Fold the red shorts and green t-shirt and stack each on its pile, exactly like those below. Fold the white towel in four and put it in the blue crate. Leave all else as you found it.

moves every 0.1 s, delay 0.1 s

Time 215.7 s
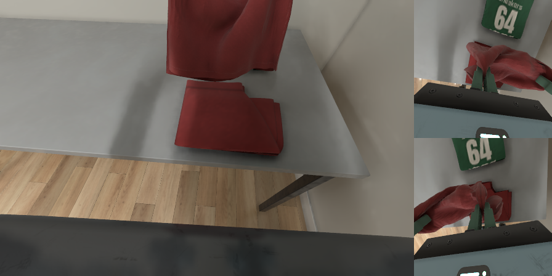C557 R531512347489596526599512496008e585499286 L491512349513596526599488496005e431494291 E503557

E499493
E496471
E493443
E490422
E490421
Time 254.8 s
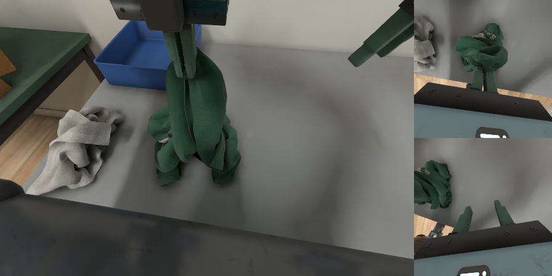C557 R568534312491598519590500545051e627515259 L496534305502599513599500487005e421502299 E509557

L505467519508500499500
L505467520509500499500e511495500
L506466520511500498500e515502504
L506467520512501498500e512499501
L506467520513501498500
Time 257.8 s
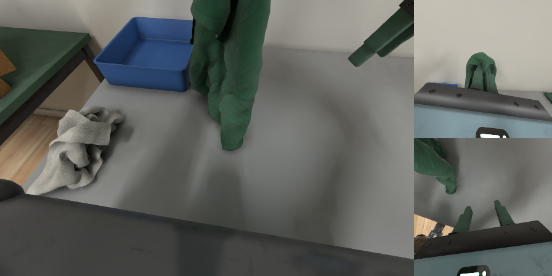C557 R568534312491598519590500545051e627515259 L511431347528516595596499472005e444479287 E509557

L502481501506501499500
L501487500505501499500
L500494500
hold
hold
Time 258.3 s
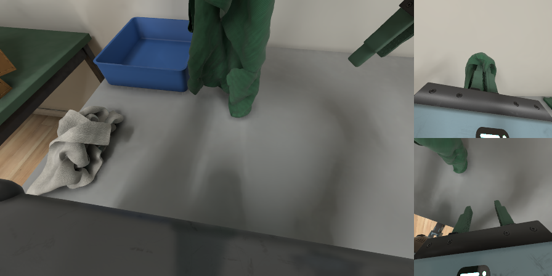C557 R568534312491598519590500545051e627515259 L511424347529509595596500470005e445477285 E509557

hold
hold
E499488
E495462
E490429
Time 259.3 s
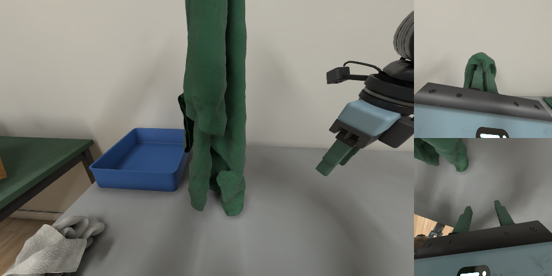C524 R562547310490598518586500551051e625527261 L503437340522509597597500478005e441490273 E504524

hold
hold
hold
hold
hold
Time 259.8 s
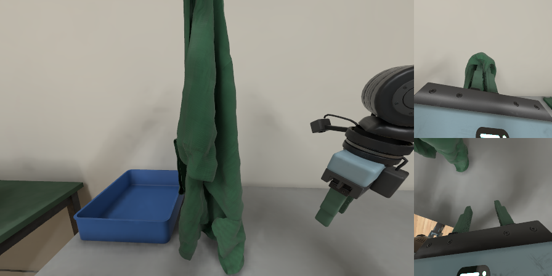C514 R560552310489598518585500553051e624532262 L500441340520509598598500480005e440494271 E503514

hold
hold
hold
hold
R500497500 L500497499
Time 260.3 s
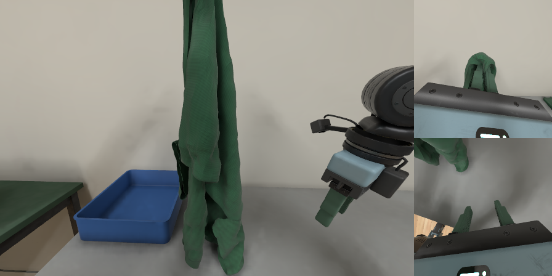C514 R560552310489598518585500553051e624532262 L500441340520509598598500480005e440494271 E503514

R500492499e497501504 L500491498e498491496
R500486499e496499506 L500485498e496483494
R500482500e496493504 L500481498501500499500e496478493
R500479500e495489504 L500478499e499477492
R500474500501500500500e494486504 L500473499e503475490
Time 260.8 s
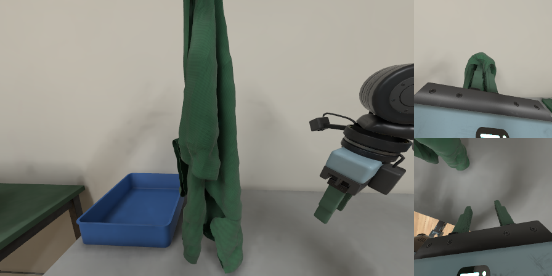C514 R560550312489598518585500553051e622536266 L500440341520508598598500480005e440492269 E503514

R500474499e495484502 L501474498e503475491
R500478499e496483501 L500478498e500477494
R500478500e496483501 L500478499501501500500e500478494
R500481500e497484500 L499480500e500480495
R500483500e497485500 L500482499e500482496
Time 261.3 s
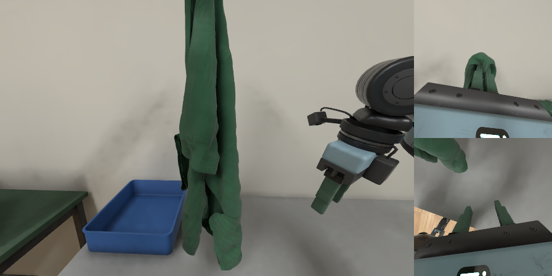C514 R560548315489598519585499553051e620539270 L500438343521507598598500479005e441492268 E503514

R500482500e497484499 L500481499e501481496
R500481499e497483499 L500481499e501480495
R500481499e497484499 L500481498e501480495
R500481500501500500500e497483498 L500481498e500479495
R500481500e498482497 L500481499e499479495
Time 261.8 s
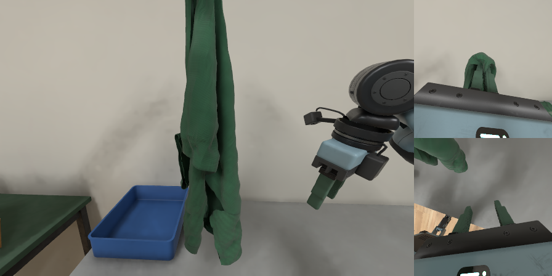C514 R560549319489598519585499553051e619541273 L501439346521507598598500479005e442491269 E503514

R500480499e497481497 L500479499501500500500e500478494
R500480499e496481496 L500479498e501478493
R500482499e497481496 L500481498e500479494
R500481500e496481495 L500481499e501479493
R500481500e496481494 L500482500e502479492
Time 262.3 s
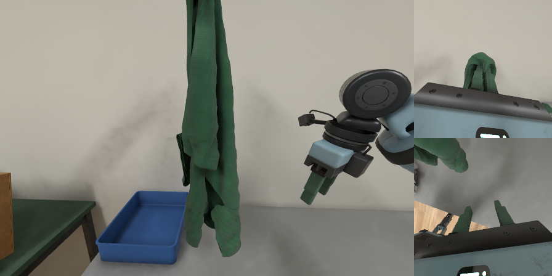C514 R560551324489597520585499553051e618544278 L501440351521506598598500479005e442493272 E503514

R500483500e496483494 L501483500e502480492
R500483500e494483493 L501482501e504479490
R500484500e493483492 L501484502e505480489
R500490501499500500500e493486491 L500491505499500500500e504484491
R501497502e493492493 L499498508e504490494
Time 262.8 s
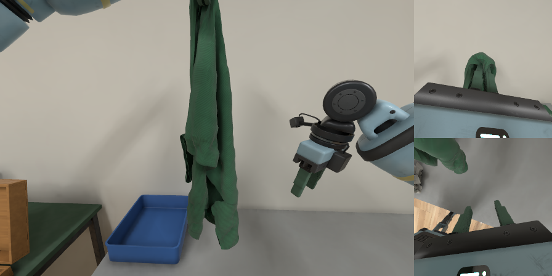C514 R561554335489597519585499553051e615547285 L502443363521507598598500479005e445494277 E503514

R500502503499500500500e495501498 L500503509499500500500e503497498
R500505502 L501507507
R500501501
L500493495501500500500
L499495495
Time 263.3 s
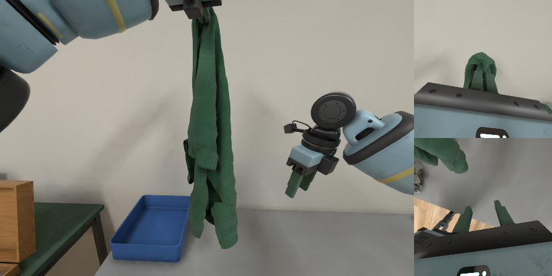C514 R561558340489598518585500553051e613549287 L502448370520509598598500480005e446495280 E503514

hold
hold
B500498500
B500494500
R501498499500500500500 B500491500
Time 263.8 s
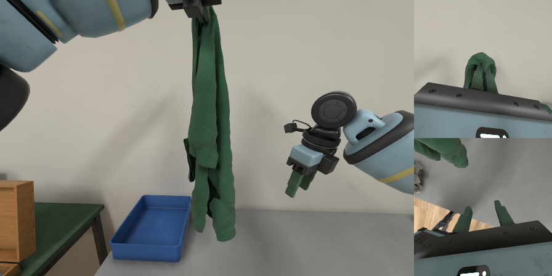C514 R561558340489598518585500553051e614549287 L502448370520509598598500480005e446495280 E503514

B500487500
B500484500
B500480501
B500477501
B500475500
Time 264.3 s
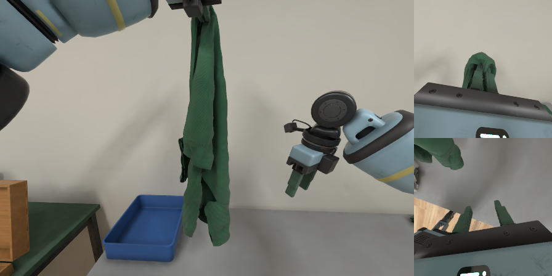C514 R561558340489598518585500553051e612549287 L502448370520509598598500479005e445495280 E503514

B500473500
B500470500
B499468501
B499466501
B500465500
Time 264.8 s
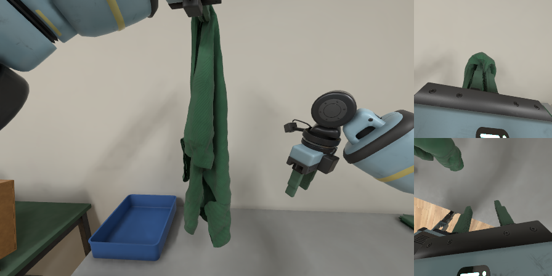C514 R561558340489598518585500553051e612549287 L502448370520509598598500479005e445495280 E503514

B500464500
B500462501
B500462501
B500462500
B499462500
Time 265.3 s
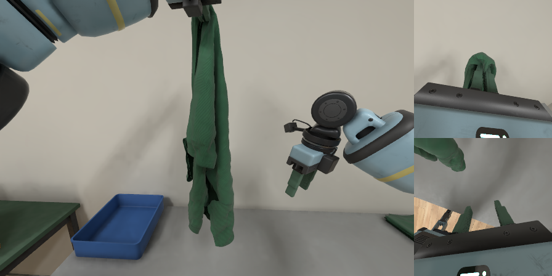C514 R561558340489598518585500553051e611549287 L502448370520509598598500479005e444495280 E503514

B499462501
B500463501
B500465500
B500466500
B500468500
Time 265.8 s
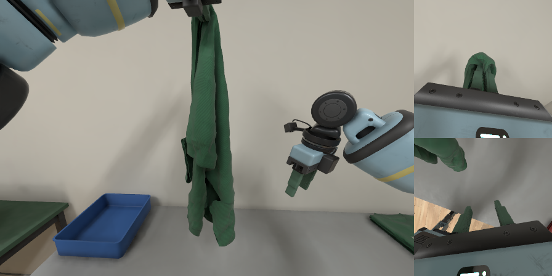C514 R561558340489598518585500553051e611549287 L502448369520509598598500480005e444495280 E503514

B500470501
B500472501
B500475500
B500478500
B500480500
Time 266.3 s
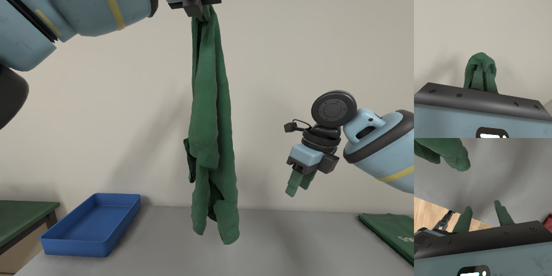C514 R561558340489598518585500553051e613549287 L502448369520509598598500480005e446495280 E503514

B499483500
B499487500
B500490501
B500494500
B500497500
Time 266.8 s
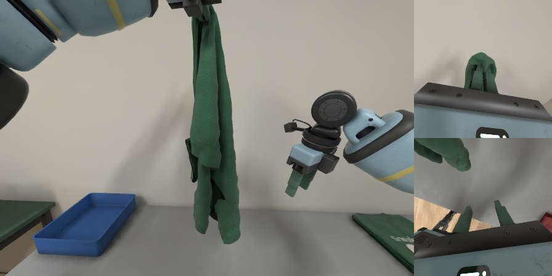C514 R561558340489598518585500553051e613549287 L502447369520508598598500480005e446495280 E503514

hold
hold
hold
hold
hold
